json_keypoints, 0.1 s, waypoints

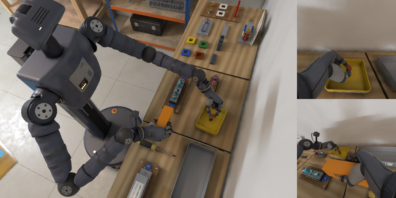R 504 -29 161, 4 74 -67, 100 -5 0, 41, tips 14 15 124, 21 71 125, 4 71 126, -13 72 122, -28 92 108. L 719 129 61, 7 -65 -75, -99 -15 4, 3, tips 16 -34 124, 16 -60 125, 7 -45 63, -10 -43 56, -22 -42 51. Base. Camera 668 -363 1080, -27 41 -87, 93 35 -12
{"right": {"points": [498.8, -118.2, 240.9, 473.5, -27.3, 160.7, 534.4, -30.7, 160.9], "thumb": [14.0, 15.1, 124.3], "index": [21.0, 70.8, 125.4], "middle": [3.5, 71.4, 125.5], "ring": [-12.8, 71.6, 122.0], "little": [-27.8, 92.0, 108.3]}, "left": {"points": [710.7, 207.6, 151.6, 707.6, 127.3, 61.8, 730.5, 130.8, 60.8], "thumb": [15.7, -34.0, 123.7], "index": [16.4, -59.6, 125.4], "middle": [6.6, -44.9, 63.0], "ring": [-10.1, -43.0, 55.9], "little": [-21.9, -41.6, 51.2]}, "base": [0.0, 0.0, 0.000]}

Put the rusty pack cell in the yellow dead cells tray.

{"right": {"points": [500.9, -117.3, 242.2, 481.4, -27.0, 162.1, 527.6, -29.2, 161.8], "thumb": [17.4, 65.1, 104.2], "index": [20.3, 44.8, 116.3], "middle": [4.1, 57.5, 120.4], "ring": [-11.6, 64.2, 119.8], "little": [-28.3, 91.2, 108.8]}, "left": {"points": [710.5, 208.2, 148.7, 709.4, 128.2, 58.6, 729.1, 131.3, 57.8], "thumb": [21.5, -68.1, 106.6], "index": [22.5, -24.0, 105.6], "middle": [6.6, -44.9, 62.9], "ring": [-10.3, -42.4, 56.0], "little": [-21.4, -41.1, 51.2]}, "base": [-0.2, 0.0, 0.000]}
